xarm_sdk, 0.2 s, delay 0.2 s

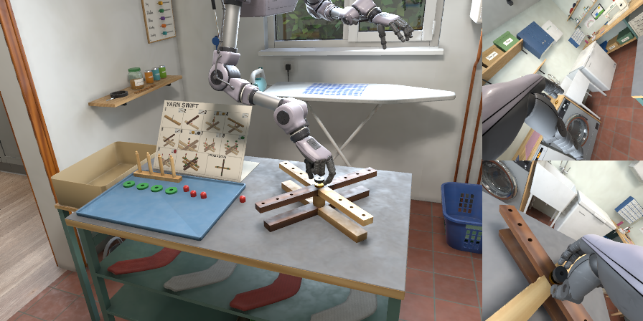R 412 -375 121, -1 -1 -100, 100 -8 -1, 41, tips 15 19 124, 23 74 125, 5 75 125, -11 40 66, -27 37 59. L 418 318 436, 42 2 -91, -80 47 -36, 96, tips 15 12 123, 26 -105 124, 5 -106 125, -16 -106 122, -40 -102 103. Base. Camera 886 -1393 691, -56 72 -41, 81 58 -7
right.set_servo_cartesian([412.0, -374.8, 120.6, -179.7, 0.6, 85.5])
right.set_gripper_position(360)
right.move_thumb(15.1, 18.8, 124.0)
right.move_index(23.0, 74.4, 125.4)
right.move_middle(5.0, 74.5, 125.5)
right.move_ring(-11.3, 40.2, 66.1)
right.move_little(-27.0, 37.3, 59.0)
left.set_servo_cartesian([418.5, 317.5, 436.0, -158.2, 12.5, -115.6])
left.set_gripper_position(850)
left.move_thumb(15.0, 12.0, 123.1)
left.move_index(25.9, -105.4, 124.4)
left.move_middle(5.0, -106.2, 125.3)
left.move_ring(-16.1, -106.3, 121.7)
left.move_little(-39.7, -102.0, 103.2)
base.move(0.0, 0.0, 0.0)

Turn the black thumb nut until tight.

right.set_servo_cartesian([412.9, -376.0, 120.7, -179.9, 0.3, 134.0])
right.set_gripper_position(362)
right.move_thumb(15.2, 18.9, 124.0)
right.move_index(23.2, 74.6, 125.4)
right.move_middle(5.0, 74.6, 125.4)
right.move_ring(-11.4, 39.6, 65.7)
right.move_little(-27.3, 37.2, 59.1)
left.set_servo_cartesian([418.6, 317.5, 436.1, -158.2, 12.6, -115.6])
base.move(0.1, 0.1, 0.0)
